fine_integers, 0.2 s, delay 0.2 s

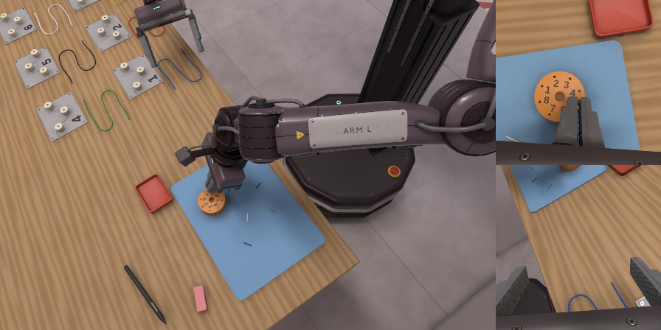R 522 -171 107, 11 75 -66, 93 -31 -19, 110. L 591 150 51, 38 -5 -92, -15 -99 -1, 2. Camera 623 468 764, -15 -41 -90, -88 47 -6
52152,-17149,10716,-20082,-13279,-7327,11000,59076,15016,5094,30514,-2331,6081,187

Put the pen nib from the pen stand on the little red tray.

52133,-17162,10722,-20087,-13288,-7335,11000,61000,13990,7144,30376,-2368,6383,520
